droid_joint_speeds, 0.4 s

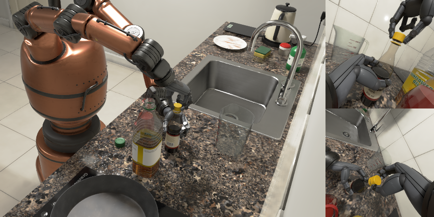R joints 13 63 13 33 -4 57 -51, 701 -237 190, 1 -1 -100, 79 61 0, 18, tips 12 25 104, 20 56 105, 5 54 105, -8 36 47. L joints -4 106 47 35 -59 -23 57, 698 -238 89, 27 -95 -18, -96 -24 -16, 41, tips 14 -13 104, 17 -67 105, 3 -66 105, -11 -64 102. Torso joints 217. Camera 1019 -1023 780, -35 74 -58, 88 47 7

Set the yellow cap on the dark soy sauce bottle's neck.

[-0.53, -0.40, -0.91, 0.92, -0.19, -0.93, 1.72, 0.96, 0.000, 0.000, 0.000, 0.000, 0.000, 0.000, 0.000, 0.000, 0.000, 0.000, 0.000, 0.000, 0.00, 0.00, 0.00, -0.01, -0.02, 0.00, 0.02, 0.67, 0.000, 0.000, 0.000, 0.000, 0.000, 0.000, 0.000, 0.000, 0.000, 0.000, 0.000, 0.000, 0.000]
